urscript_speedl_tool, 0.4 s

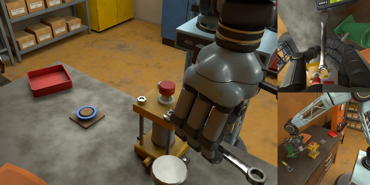R 124 326 318, -6 100 -5, -80 -7 -60, 12, tips 0 -20 175, 30 15 177, 0 15 177, -30 16 177. Base. Camera 1398, 0 58 81, 100 0 0

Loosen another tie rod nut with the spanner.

speedl(in_tool([-0.004, -0.030, -0.001, 0.00, 0.03, -0.26]), a=5)
rq_move(255)
set_thumb([0.000, 0.000, 0.000])
set_index([0.000, 0.000, 0.000])
set_middle([0.000, 0.000, 0.000])
set_ring([0.000, 0.000, 0.000])
set_base([0.000, 0.000, 0.000])
